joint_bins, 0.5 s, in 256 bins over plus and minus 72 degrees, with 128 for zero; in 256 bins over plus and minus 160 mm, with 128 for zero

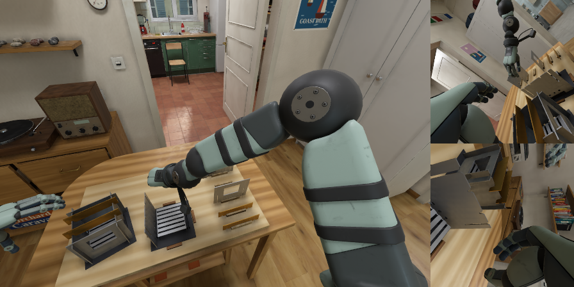R joints 139 4 37 112 11 16 -66, 528 22 182, 53 -14 -84, 34 94 6, 22, tips 12 22 104, 20 57 106, 5 57 105, -8 34 55. L joints 169 85 21 106 41 -43 -109, 445 306 233, 19 -37 -91, -42 81 -42, 81, tips 13 22 96, 18 -101 97, 3 -102 98, -10 -102 95. Torso joints 740. Base. Camera 135 -24 644, 73 -25 -63, -32 -95 0

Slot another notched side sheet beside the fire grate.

125 125 121 112 148 121 153 71 128 128 128 128 128 128 128 128 128 128 128 128 128 128 128 128 128 128 128 255 128 128 128 128 128 128 128 128 128 128 128 128 128 128 128 128
